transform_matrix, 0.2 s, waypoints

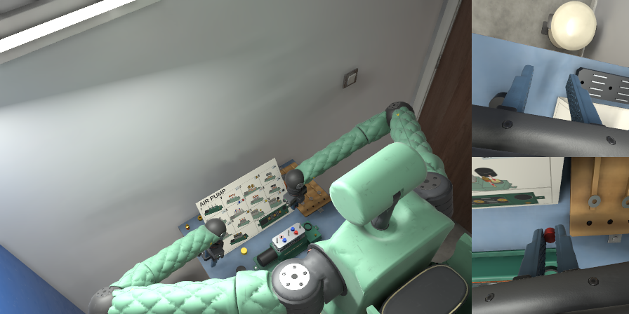R 560 -129 83, -1 0 -100, 17 -99 0, 14. L 536 339 124, 0 27 -96, 100 0 0, 42. Base. Camera -205 496 1636, 58 -28 -76, -53 -84 -10
right matrix: 0.985 0.171 -0.005 0.560 0.171 -0.985 -0.002 -0.129 -0.006 0.001 -1.000 0.083; gripper: 0.014
left matrix: 0.000 1.000 0.004 0.536 0.962 -0.001 0.273 0.339 0.273 0.004 -0.962 0.124; gripper: 0.042
base: 0.000 0.000 0.000

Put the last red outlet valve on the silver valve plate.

right matrix: 0.985 0.171 -0.004 0.553 0.171 -0.985 -0.001 -0.083 -0.004 0.000 -1.000 0.101; gripper: 0.010
left matrix: 0.000 1.000 0.004 0.536 0.962 -0.002 0.272 0.339 0.272 0.004 -0.962 0.124
